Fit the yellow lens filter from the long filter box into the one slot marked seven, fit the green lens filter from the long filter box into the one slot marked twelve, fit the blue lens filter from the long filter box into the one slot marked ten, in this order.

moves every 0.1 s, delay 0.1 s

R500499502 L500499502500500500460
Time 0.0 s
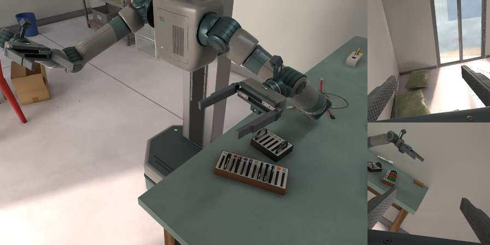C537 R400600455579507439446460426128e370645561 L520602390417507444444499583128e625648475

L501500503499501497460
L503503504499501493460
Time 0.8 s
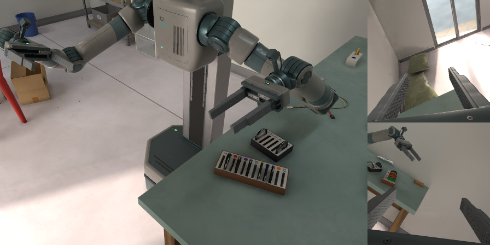C537 R400600454579507439446460426128e370645561 L524607392419527448450517585078e628641473

L512513509497505474500
L512513509496505474500
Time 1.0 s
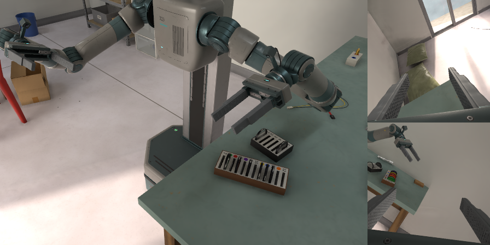C537 R400600454579507439446460426128e370645561 L526609394423537449456525586078e629637471

L513512509496505474500
L513512509497505474500
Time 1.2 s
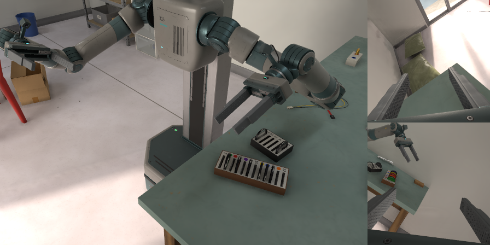C537 R400600454579507439446460426128e370645561 L527612395427547450462533587078e630633469

L513512509497505474500e501471485
L514512509497505474500e500471485
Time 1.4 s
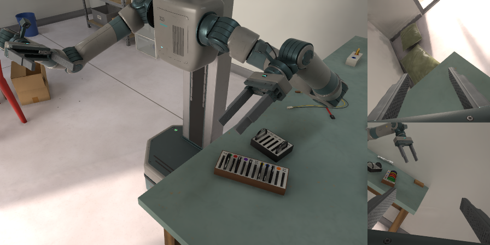C537 R400600454579507439446460426128e370645561 L530614396433556451470539587078e630629467

L514512509497504474500
L514511509497504474500
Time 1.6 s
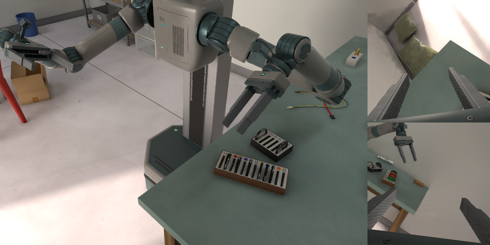C537 R400600454579507439446460426128e370645561 L532616397440564452478545587078e630625465

L514510508497504475500
L515510508497505475500e490484480
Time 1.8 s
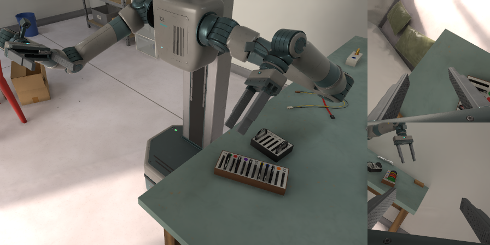C537 R400600454579507439446460426128e370645561 L534618398449571452486549586078e630621463

L515510508497505474500
L515510508496505474500
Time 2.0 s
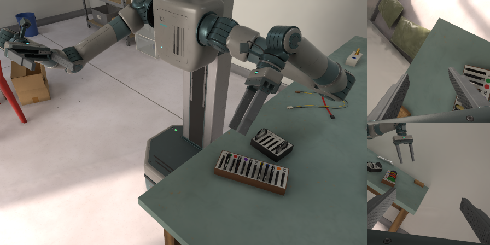C537 R400600454579507439446460426128e370645561 L536620399457576452496552586078e629618460

L515510508496505474500
L516509508496505474500
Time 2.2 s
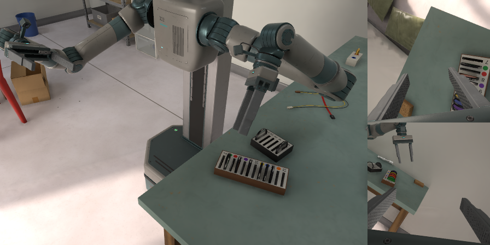C537 R400600454579507439446460426128e370645561 L539622400467581451506554584078e627616457

L516509508497504474500
L516508508497504474500
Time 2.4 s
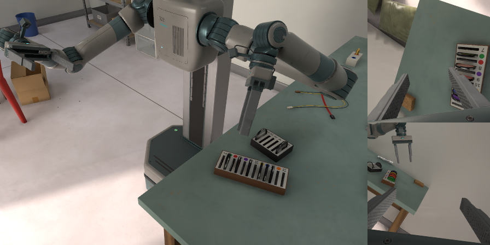C537 R400600454579507439446460426128e370645561 L541623401477583450516554583078e626613455

L517511508500505475500
L519515508503505476500
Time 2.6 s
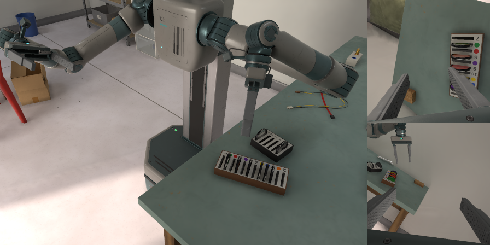C537 R400600454579507439446460426128e370645561 L544625402488585449525552581078e624610452

L520522507510505481500
L520528505517504487500
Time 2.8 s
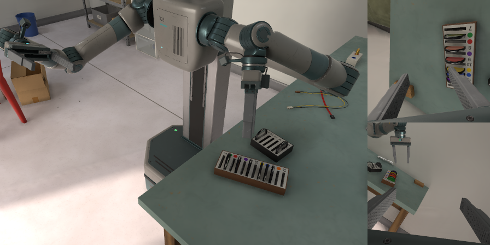C537 R400600454579507439446460426128e370645561 L547628403498587450534547581078e623607450

L519531503522503494500
L517532502524502499500
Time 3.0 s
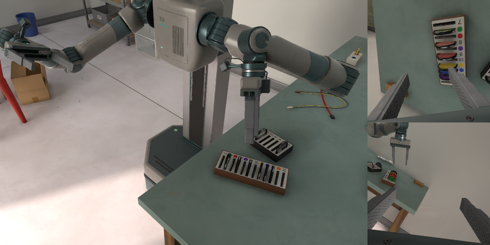C537 R400600454579507439446460426128e370645561 L550632404503591459539537585078e622606449

L516530502525501502500
L515529502525500503500
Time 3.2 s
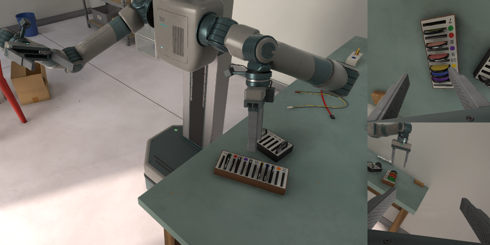C537 R400600454579507439446460426128e370645561 L553638404504596472540524588078e623607450

L513525502522500503500
L510521502518500503500
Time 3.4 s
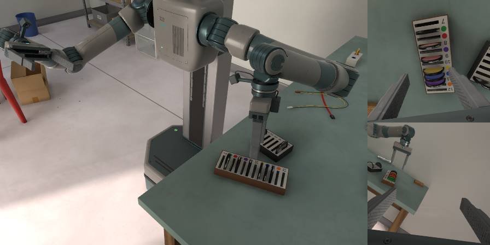C537 R400600454579507439446460426128e370645561 L555642404502599486540512591078e623608450

L507513502512500502500
L504507502
